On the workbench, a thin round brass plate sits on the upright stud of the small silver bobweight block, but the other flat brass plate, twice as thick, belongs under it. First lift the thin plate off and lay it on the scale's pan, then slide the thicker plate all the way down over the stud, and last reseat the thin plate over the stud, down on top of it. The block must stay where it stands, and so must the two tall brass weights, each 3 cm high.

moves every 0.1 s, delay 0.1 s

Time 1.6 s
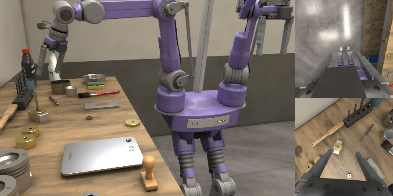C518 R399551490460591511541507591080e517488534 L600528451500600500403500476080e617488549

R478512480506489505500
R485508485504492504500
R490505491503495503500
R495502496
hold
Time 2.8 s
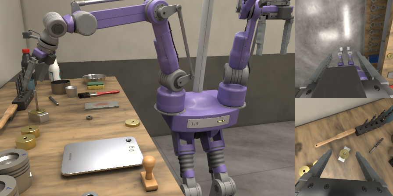C518 R390559482452587512525500597080e508491528 L600528451500600500403500476080e617488549

R497540504
R498542504
R499538503
R499531502
R500522501
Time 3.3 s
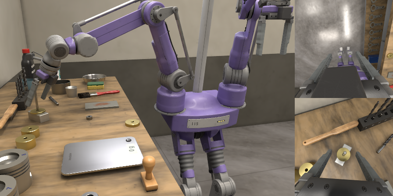C518 R389579484452587512525500597080e504494525 L600528451500600500403500476080e617488549

R500514500500501500460
R500507500500501500460
R500503500500500500460
R500501500500500500460
R500500500500500500460
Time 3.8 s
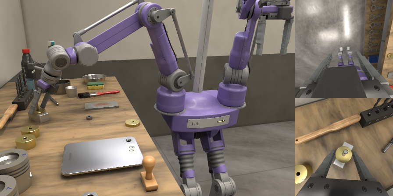C518 R389586484451586513525500597052e502495524 L600528451500600500403500476080e617488549

R500500500500500500490
R500500500500500500490
R500500500500500500490
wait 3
R500494500
R500487500
R500476500
R501467500
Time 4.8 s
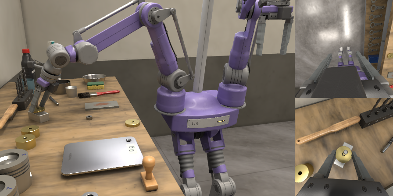C518 R388584484452587513525500597052e503495524 L599528451500600500403500476080e617488549

R501464500
R500464500
R500465500
R501467499500499500500
R507474494500497500500
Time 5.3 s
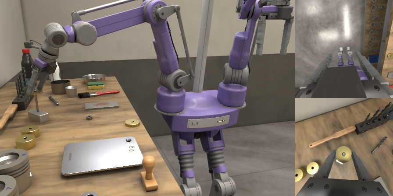C518 R389565484452587513526500597052e507492527 L600528451500600500403500476080e617488549

R514484486500495500500
R524495476500491501500
R532503468500488500500
R537508465500486500500
R537511464500486500500
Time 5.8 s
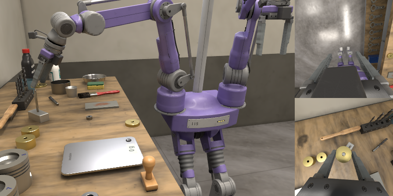C518 R399558474450587506512500599052e514490529 L600528451500600500403500476080e617488549

R537513464500486500500
R537512464500486499500
R537512465500486499500
R537512465500486500500
R538512464500486500500
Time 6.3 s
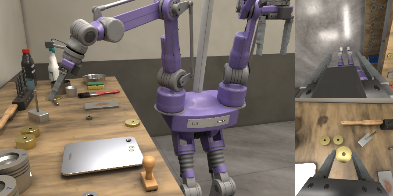C518 R419565454450587493486500599052e522488530 L600528451500600500403500476080e617488549

R538512464500486499500
R537512464499486499500
R537512464499486500500
R537512465500486500500
R537512464500486500500
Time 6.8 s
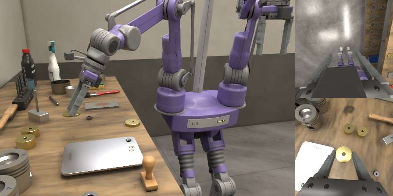C518 R440571434454586480460500592052e524488529 L600528451500600500403500476080e617488549

R537513464500486500500
R535515465500486499500
R530518468500488499500
R522522473499491500500
R512523480499493500500
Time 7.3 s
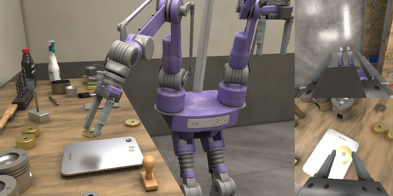C518 R459580415461587470438499578052e524491522 L600528451500600500403500476080e617488549

R505522487
R501516493500498499500
R499510497500499500528
R499505499
hold
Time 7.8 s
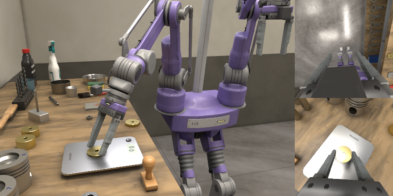C518 R462590408463586466432500574052e522494515 L600528451500600500403500476080e617488549

hold
hold
hold
hold
hold
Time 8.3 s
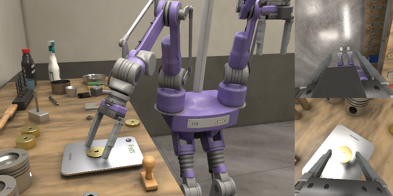C518 R462591408463586466432500574080e522494514 L600528451500600500403500476080e617488549

R503496503500501500500
R507491508500502500500
R513484515500505500500
R518480522500508500500
R520480532500510500500
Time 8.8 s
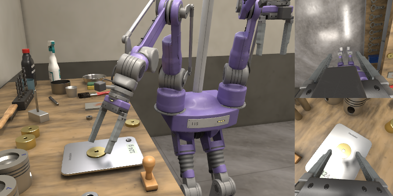C518 R465587411462586468435500576080e525492519 L599528451500600500403500476080e617488549

R519484541500512500500
R517490546500513500500
R515495548501513500500
R514498549501514500500
R513499550500514500500
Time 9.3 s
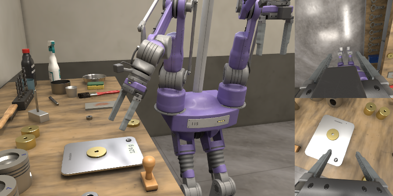C518 R475579433455586477454500589080e532486538 L600528451500600500403500476080e617488549

R512500550500513500500
R512501549501513499500
R511503545501512499500
R509506539500511500500
R507511529500509500500
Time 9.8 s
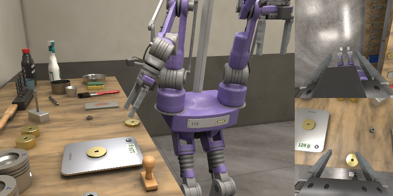C518 R482579460452587489477500597080e538485558 L600528451500600500403500476080e617488549

R505514520501506500500
R503512510
R501509503
R500505500
hold
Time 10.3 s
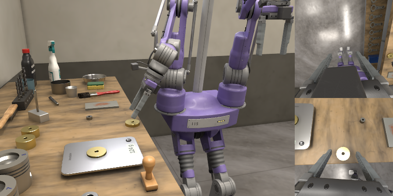C518 R485585470450587493487500599080e538485562 L600528451500600500403500476080e617488549

hold
R499505500
R498511499
R498516499
R499518499
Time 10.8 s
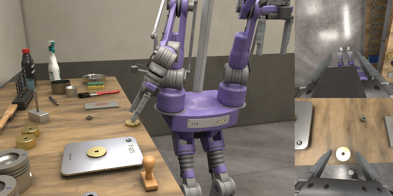C518 R484588470450587494487500599080e538485560 L600528451500600500403500476080e617488549

R499514500
R500508500500500500460
R500504500500500500460
R500502500500500500460
R500501500500500500460
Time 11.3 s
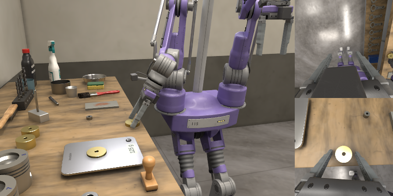C518 R484594470450586493487500599067e536484554 L600528451500600500403500476080e617488549

R500501500500500500460
R500501500500500500490
R500501500500500500490
R500501500500500500490
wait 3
R500494500
R499486500
R491476501500501500500
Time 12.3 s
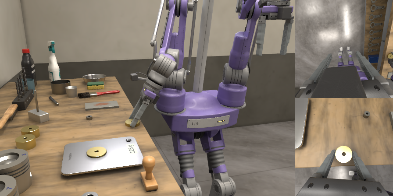C518 R484594470450586493487500599055e537484555 L600528451500600500403500476080e617488549

R482469503
R469470505
R457474506
R451479507500501500500
R450482507
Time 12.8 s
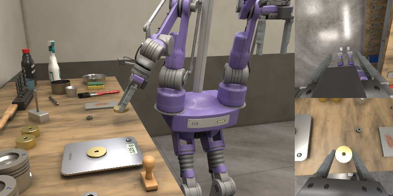C518 R471579472451587494487500599055e542485561 L600528451500600500403500476080e617488549

R450483507500501501500
R450483507
R450483507500501501500
R449484507
R449484507500501501500
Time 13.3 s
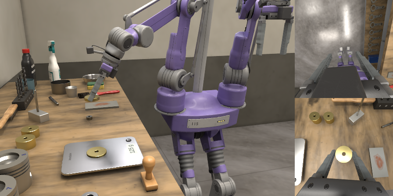C518 R443570476451587495489500599055e541485551 L600528451500600500403500476080e617488549

R450483507
R451483507500501501500
R451483507
R450483507500501500500
R450485507500501500500
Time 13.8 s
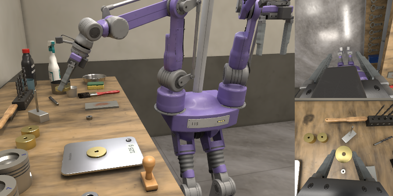C518 R415561480450587495491500600055e530485540 L600528451500600500403500476080e617488549

R453489507500501501500
R459494506500501501500
R469503504
R480511503
R491512501
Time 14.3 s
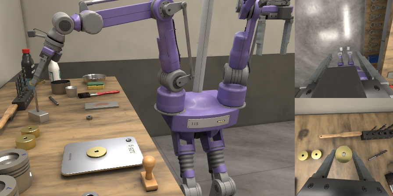C518 R391558484451587496492500600055e514489532 L599528451500600500403500476080e617488549

R498509500
R501504500
hold
hold
hold
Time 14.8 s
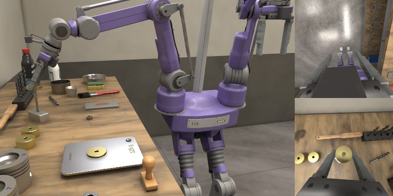C518 R388562484450587496492500600055e511490531 L599528451500600500403500476080e617488549

R500501500
R500503500
R500504500
R501506500
R501511500
R500517500
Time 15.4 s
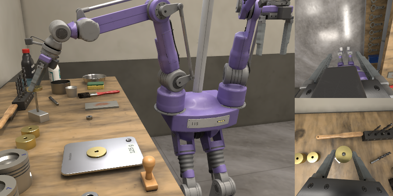C518 R388564484450587496492500600055e511490531 L599528451500600500403500476080e617488549

R500523500
R500528500
R501529500
R501528500
R500522500
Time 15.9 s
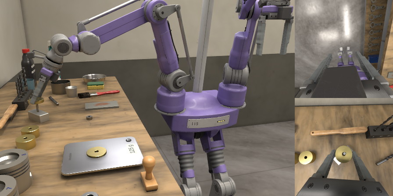C518 R388578484450587496492500600055e507491529 L599528451500600500403500476080e617488549

R500516500
R501510501
R500506501500501500524
R500503500
R500501500500500500500
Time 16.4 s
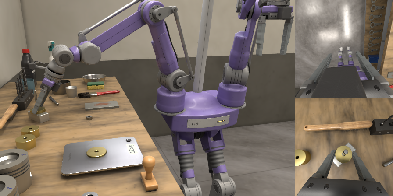C518 R388586484450587497493500600055e504493527 L600528451500600500403500476080e617488549

hold
R500500500
hold
hold
hold
R503494500500499500500
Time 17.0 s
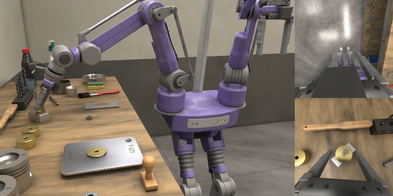C518 R389587484450587497493500600079e504493527 L600528451500600500403500476080e617488549

R508487500
R517480496500497500500
R525476489500495500500
R533481478500493500500
R537489468500491500500
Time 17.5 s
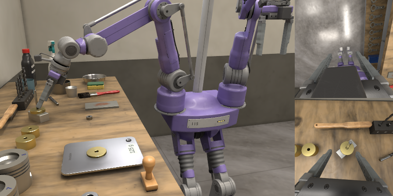C518 R397577480451587494487500599079e512490530 L600528451500600500403500476080e617488549

R538495462500490500500
R538499461500490500500
R537500461500490500500
R537501461499490500500
R537501460499490500500
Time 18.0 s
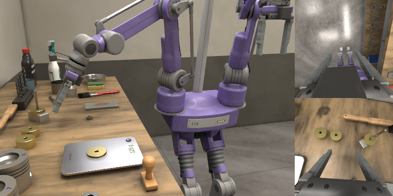C518 R418575459452586485469499595079e521488532 L600528451500600500403500476080e617488549

R537501461500490499500
R537501461500490499500
R537501461500491500500
R537501461500491500500
R538501461499490499500
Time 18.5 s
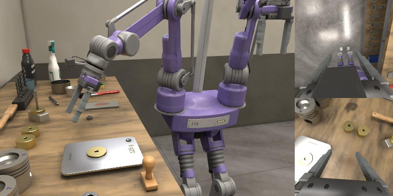C518 R439576437456587477452499588079e525488530 L600528451500600500403500476080e617488549

R537501461499490499500
R536501461500490500500
R533504463500491500500
R528507466499492500500
R519511472499494500500
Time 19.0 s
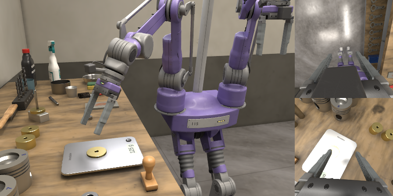C518 R458577416461587469437500578079e525490524 L600528451500600500403500476080e617488549

R511514479500495499500
R504512487500497499500
R500509493
R499505498
hold
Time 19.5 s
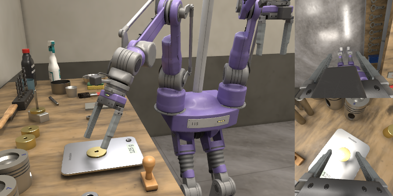C518 R462583408463587466433500574079e523493517 L600528451500600500403500476080e617488549

hold
R500500500
hold
R500504500
R500508500
R500511500
R500513500
